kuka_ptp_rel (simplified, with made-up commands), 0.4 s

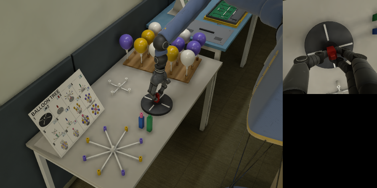R joints 86 42 -121 102 -53 -8 84, 700 -244 811, 2 9 -100, 45 89 9, 7, tips 0 -15 174, 15 23 179, -15 8 175. Torso joints 841. Base. Camera 218 1142 2138, 29 -69 -67, -92 -39 -1

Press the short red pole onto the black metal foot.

PTP_REL {A1 1.49, A2 0.73, A3 0.82, A4 1.65, A5 -1.75, A6 0.49, A7 0.96}
GRIP(15.9)
SET_thumb({thumb_x 0.0, thumb_y -16.7, thumb_z 5.8})
SET_index({index_x 0.0, index_y 18.5, index_z 5.0})
SET_middle({middle_x 0.0, middle_y 10.1, middle_z 3.1})
